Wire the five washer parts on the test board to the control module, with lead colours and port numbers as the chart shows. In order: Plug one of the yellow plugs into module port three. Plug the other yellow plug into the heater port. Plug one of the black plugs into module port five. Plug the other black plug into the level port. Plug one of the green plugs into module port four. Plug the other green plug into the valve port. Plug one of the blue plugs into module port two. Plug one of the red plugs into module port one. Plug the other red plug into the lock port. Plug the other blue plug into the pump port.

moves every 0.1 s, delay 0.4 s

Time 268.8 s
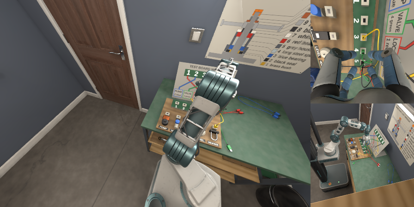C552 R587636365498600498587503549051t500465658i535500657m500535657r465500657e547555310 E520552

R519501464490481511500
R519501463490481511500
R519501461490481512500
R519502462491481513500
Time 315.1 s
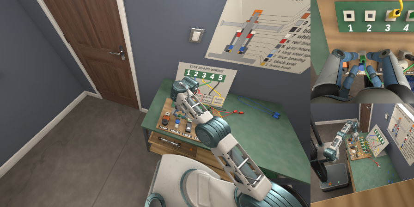C552 R543650349501600501544501410041t500471657i529500658m500531658r470500657e555594292 E520552

hold
hold
hold
hold
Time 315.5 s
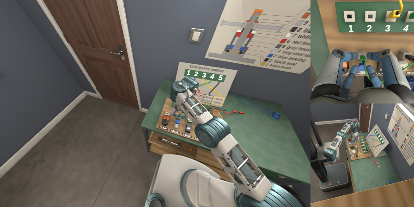C552 R542650348502600501544501410040t500471657i529500658m500530658r471500657e555593291 E520552

Rm500501500
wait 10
Rm500501501
hold
hold
hold
hold
hold
Rm500499500
Rm500499499
hold
hold
hold
hold
Rm500501500
hold
hold
hold
Rm500501501
hold
hold
hold
hold
R501499497497500500500t500505500i493500500m500493500r506500500
R502498495494500499500t500511500i487500500m500487500r512500500
R502498496t500511500i487500500m500487500r512500500
Rt500512500i488500500m500488500r512500500
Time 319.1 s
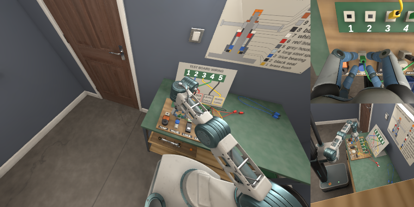C552 R542650348502600501544500410040t500471657i529500658m500530658r471500657e555593291 E520552

Rt500505500i494500499m500493499r505500500
Rt500505500i495500499m500495499r505500500e501501496
R500501501t500502499i496500498m500495498r504500498
R500501500t500505498i492500496m500491496r508500496
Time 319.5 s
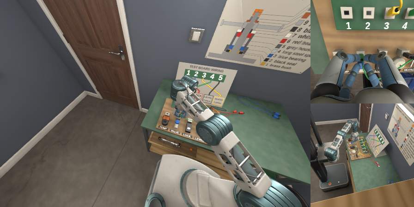C552 R543649347503600496544495410018t500481657i518500658m500518658r481500658e555590292 E520552

R499502501t500501499i498500499m500497499r502500499e500502498
R498503502t500503499i495500498m500494497r505500498e500503498
R498504502t500505498i491500496m500490495r509500496e500505498
R498506503t500504499i494500497m500493496r507500497e500506498
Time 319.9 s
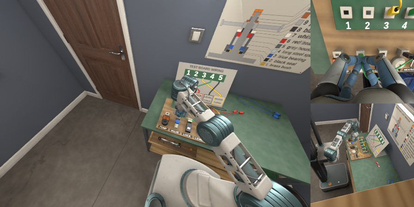C552 R543649347503600496544495410007t500487657i512500657m500512657r487500657e556590292 E520552

R499509501t500502499e499507500
R500511500m500495497
R501513500
R501512500
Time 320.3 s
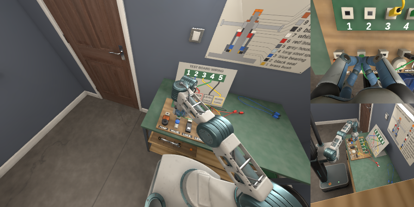C552 R542650348503600496544496410002t500489656i510500656m500510656r490500656e556591291 E520552

R500512499499500500500
R500511500r504500498
R500507500t500496501i502500500m500502500r497500500
R500503499t500485502i515500501m500515501r485500501
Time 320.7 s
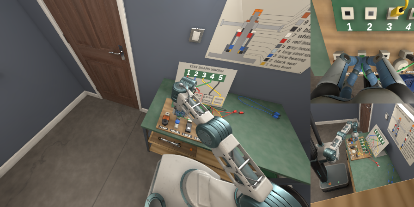C552 R542651348502600497544496410002t500489655i510500656m500510656r490500656e555593291 E520552

R500500499t500477502i523500502m500522501r477500502
R500498500t500478502i523500502m500524501r478500502
R500496500t500487501i514500501m500520501
R500497500t500495500m500515500
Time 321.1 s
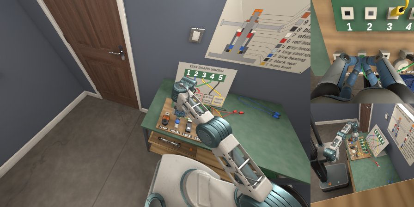C552 R542651348502600496544496410003t500489655i511500655m500511656r489500655e556593291 E520552

R500497500m500511500r498500500
hold
R500498499m500504501
R500498499m500502501
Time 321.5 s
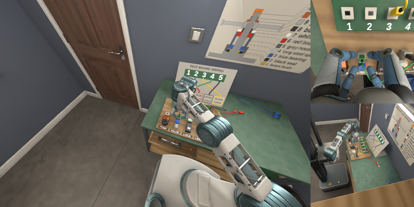C552 R542651348502600496544495410050t500466657i534500658m500534657r466500657e556592291 E520552

Rm500500501
R500499500m500498501
Rm500497501
Rm500497500
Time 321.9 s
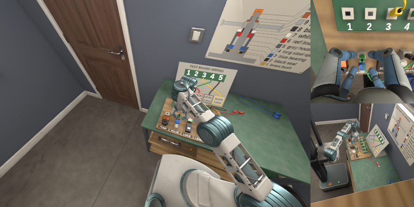C552 R542650348502600496544495410057t500465657i535500658m500541657r465500657e556591291 E520552

Rm500497500
hold
R500497500m500498500
R500481500m500498500
R501463500
R508451501502502498500
R519450503504504496500
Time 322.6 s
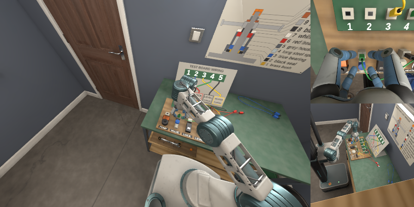C552 R542649348502600496544495410052t500465657i535500658m500536658r465500657e556591291 E520552

R537467507505505495500e521464490
R554488511505505495500e523486491
R563498512505505495500
R563500513505504495500
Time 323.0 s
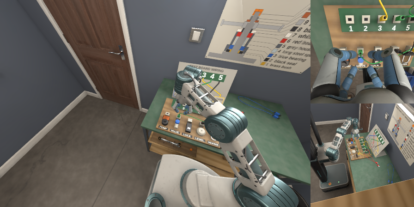C552 R545633348504600498542497409050t500465657i535500658m500534658r465500657e559577291 E520552

R562500513506504495500
R563500513506505495500
R562500512506505496500
R562500513507505496500
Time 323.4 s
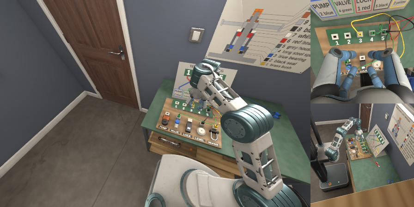C552 R567627353511599505535501406050t500465657i535500658m500534658r465500657e568568288 E520552

R563500513507505495500
R562500513507504495500
R562500513507504496500
R563500512507505496500
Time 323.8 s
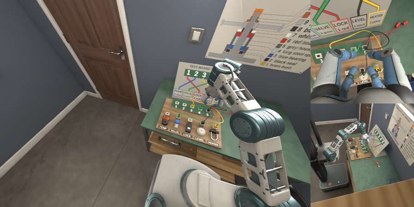C552 R595627359517598512529507404050t500465657i535500658m500534658r465500657e577571287 E520552

R562500513507505496500
R561501514507504496500
R561504514507504496500
R562508514508504496500
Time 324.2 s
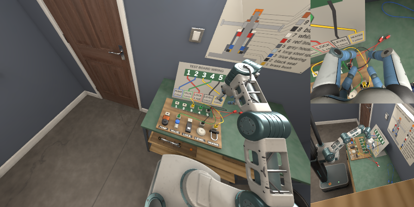C552 R622627365525595520523514404050t500465657i535500658m500534658r465500657e587576289 E520552

R561512515508504496500
R559516515508504496500e530528504
R557521516508504496500e530521503
R556524516508504496500
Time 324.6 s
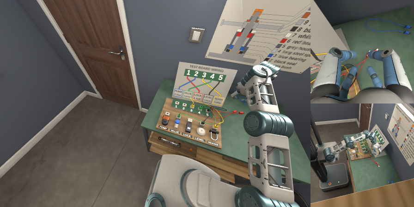C552 R649628371531591526517522404050t500465657i535500658m500534658r465500657e599583293 E520552

R555528516509504496500e528521503
R553532516509503497500e529520505
R551530516509503497500e526517507
R548528516508503497500e523517511
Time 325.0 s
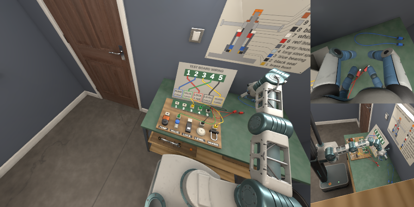C552 R675637377538587533512530406050t500465657i535500658m500534658r465500657e613594296 E520552

R539524513506502498500
R529517510504501498500
R515510506
hold
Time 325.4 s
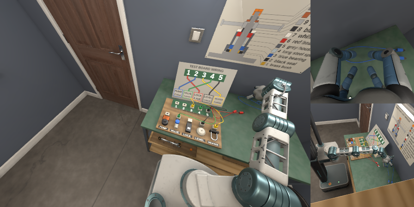C552 R698648384543581540508540409050t500465657i535500658m500534658r465500657e625600300 E520552

hold
hold
hold
hold
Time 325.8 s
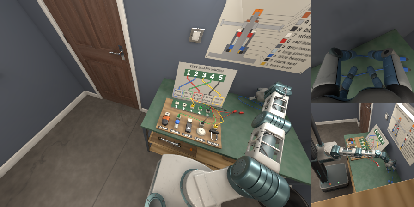C552 R708655387545578542508544410050t500465657i535500658m500534658r465500657e631606305 E520552

hold
Re499495499
Re500486501
Re499478501
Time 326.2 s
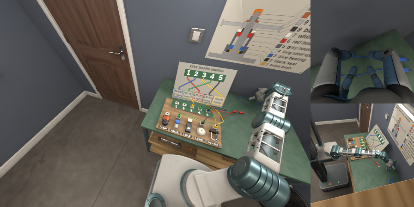C552 R708655387546578543508544411050t500465657i535500658m500534658r465500657e631606305 E520552

R500499501e499475504
Re498476504
Re497479504
Re497482505
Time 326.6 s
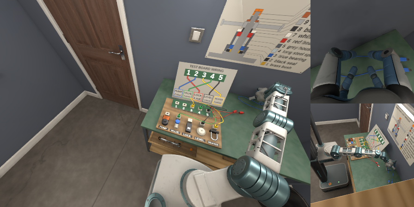C552 R708655387546578543508544411050t500465657i535500658m500534658r465500657e631603305 E520552

Re497484507
Re495484508
Re495487508
R500501500e495492508
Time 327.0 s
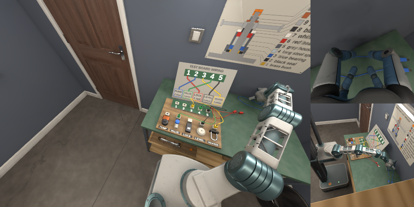C552 R708655387546578543508544411050t500465657i535500658m500534658r465500657e630594307 E520552

R503509501e497502508
R505519504e502516508
R506523506e504523506
R505521505
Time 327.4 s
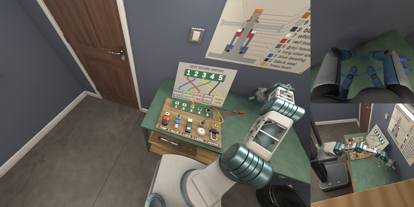C552 R708655387546578543508544411050t500465657i535500658m500534658r465500657e629587310 E520552

R502516502
R500512499
R498506493
R495504487m500502500
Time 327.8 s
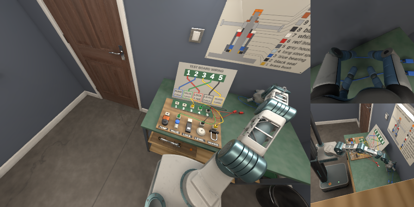C552 R710663389545578542508544411050t500465657i535500658m500534658r465500657e629593313 E520552

R493503482r498500501
R492503479m500504501r497500501
R490503475r496500501
R488503472m500505501r495500501
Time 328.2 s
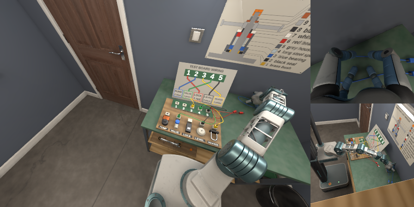C552 R710666388546578543508544411048t500465657i535500658m500532657r468500657e630595313 E520552

R487503469r495500502
R487503468m500506502r494500502
R487503467
R486503466m500506502r494500502
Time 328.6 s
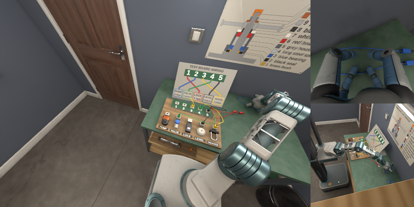C552 R706666379546577543508545411048t500465657i535500658m500532657r468500657e629584308 E520552

R486504466
R486504466r494500502
R486504466
R486504465m500506502
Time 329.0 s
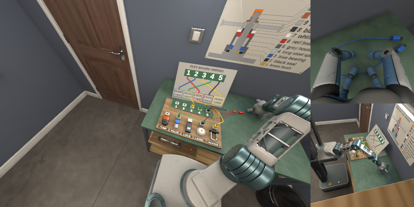C552 R701666366546577543509545411050t500465657i535500658m500534657r467500657e627574301 E520552

R486504465r493500502
R486504466r493500501
R486504467e497491477
R487505468m500506501
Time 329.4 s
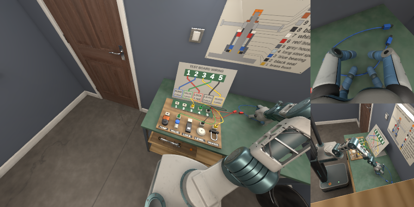C552 R696666352546577543509545411050t500465657i535500658m500534657r466500657e625566292 E520552

R488505469
R489504473
R490504478
R493504482
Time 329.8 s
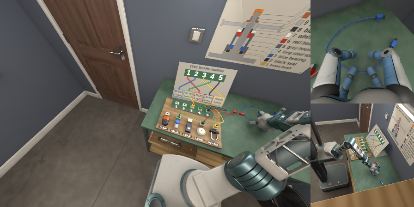C552 R690665338546577543508545411050t500465657i535500658m500534658r465500657e623560283 E520552

R496496491500500500500r494500502
R500486500501499499500m500507502
R506475511505497496500m500502501r498500501
R511470518508496493500m500497499r503500499
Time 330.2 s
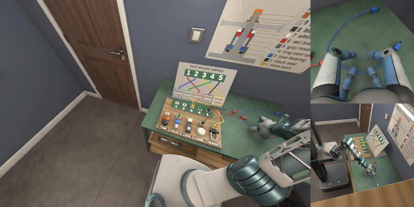C552 R686665328546577543508545411051t500465657i535500658m500534657r465500657e622557276 E520552

R518475524510495491500m500495499r505500499
R524485530510495490500
R523493528509496491500
R518496522507497493500
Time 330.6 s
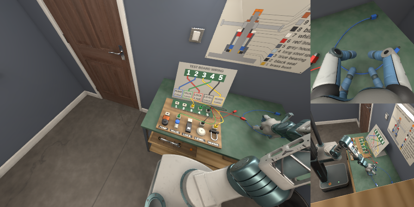C552 R687658330548573548513548413056t500465657i535500658m500540659r460500659e619555273 E520552

R511497512505498495500
hold
hold
hold
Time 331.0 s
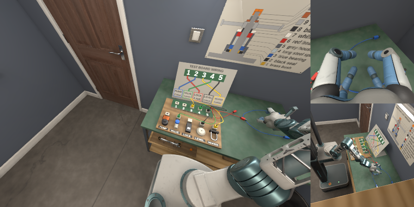C552 R696652342553560560525557421052t500465657i535500658m500535658r465500658e623558274 E520552

hold
hold
hold
hold
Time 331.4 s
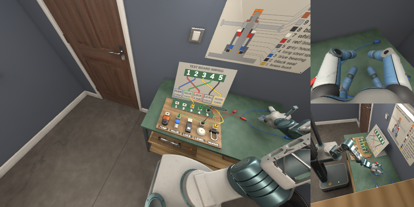C552 R698651344554556562527558424052t500465657i535500658m500535658r465500658e626560275 E520552

hold
hold
hold
R503494496499504502500
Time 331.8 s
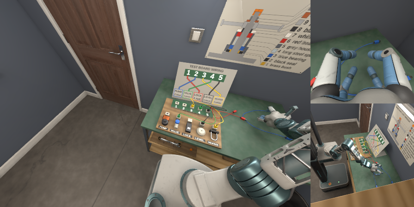C552 R698651344554556562527558424052t500465657i535500658m500535658r465500658e626560275 E520552

R507488491497509504500
R509487488496515506500
R511489486495521508500
R513492483495526508500
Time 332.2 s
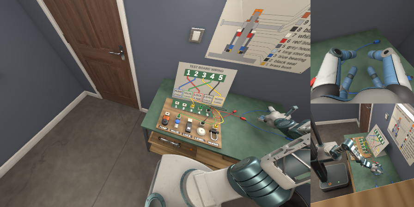C552 R699650343555557561525558423051t500465657i535500658m500535658r465500658e625559275 E520552

R514493480495528506500
R515496479495529503500
R515498480496530500500
R515501480496531498500
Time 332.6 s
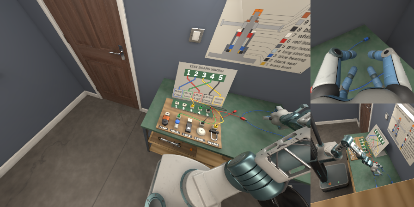C552 R703646338561565544501555417051t500465657i535500658m500535658r465500658e619556278 E520552

R515503480497530495500
R515505480497529492500
R514507481498528490500
R511509486498523490500
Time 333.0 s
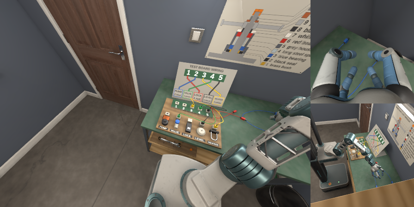C552 R710645328571570512464551422051t500465657i535500658m500535658r465500658e615556288 E520552

R508509490498517491500e505527530
R506510492499513493500e499527529
R505514492499509494500e497527523
R504516493499505496500e498524515
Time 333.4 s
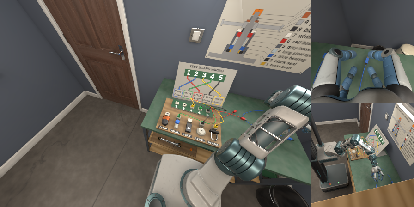C552 R716647319576562480441554440051t500465657i535500658m500535658r465500658e617565303 E520552

R503511494
hold
R500501500500500499500
hold
